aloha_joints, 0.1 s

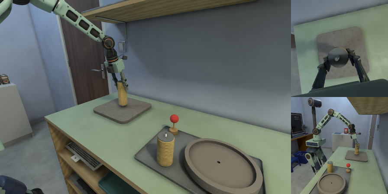R joints -10 38 -21 90 27 38 -29, 665 -31 997, 33 4 -94, 9 -100 -1, 56. Torso joints 394. Base. Camera 96 -641 1232, 75 56 -35, 59 -80 -1
[-0.174, 0.661, -0.361, 1.567, 0.478, 0.656, -0.505, 0.40, 0.394, 0.000, 0.000, 0.000]

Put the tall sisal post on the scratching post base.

[-0.171, 0.667, -0.356, 1.569, 0.482, 0.647, -0.509, 0.34, 0.394, 0.000, 0.000, 0.000]
